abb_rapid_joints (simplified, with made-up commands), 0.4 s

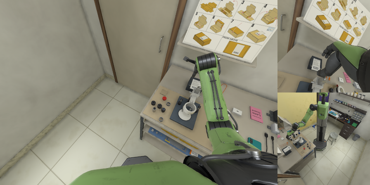R joints 24 31 104 -92 45, 573 -407 323, 17 -9 -98, 67 -72 18, 56, tips 15 11 125, 24 82 126, 7 82 125, -10 40 66. Torso joints 897. Base. Camera 122 -8 801, 57 -6 -82, -11 -99 0
MoveAbsJ [24.3,31.2,104.2,-92.0,44.6], v10, fine, tool0;
g_MoveTo 56.4;
Set_thumb [15.0,10.9,124.5];
Set_index [23.7,82.5,125.7];
Set_middle [6.5,82.2,125.0];
Set_ring [-10.2,40.3,66.2];
Set_torso [896.7];
Set_base [0.0,0.0,0.0];

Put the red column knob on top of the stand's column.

g_MoveTo 65.3;
Set_thumb [15.0,-10.6,123.8];
Set_index [17.4,104.6,124.1];
Set_middle [5.3,43.1,82.1];
Set_ring [-10.0,40.3,65.4];
